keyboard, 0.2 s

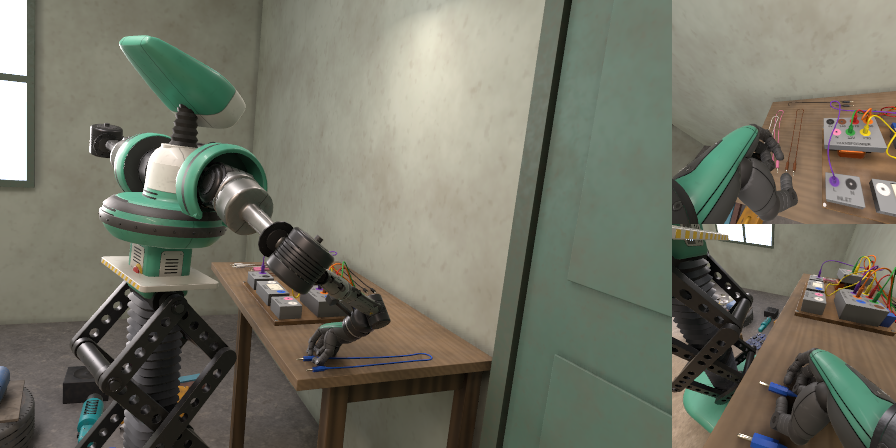R -9 548 1247, -46 87 -16, -33 0 94, 10, tips 18 30 106, 18 65 108, 6 44 74, -10 40 66, -21 39 59. L -283 272 1864, 25 95 -18, -58 0 -81, 10, tips 17 -29 106, 18 -65 108, 7 -43 74, -10 -40 66, -21 -39 60. Base. Camera 545, 2 16 99, 100 -9 0

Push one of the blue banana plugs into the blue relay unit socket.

R> f1
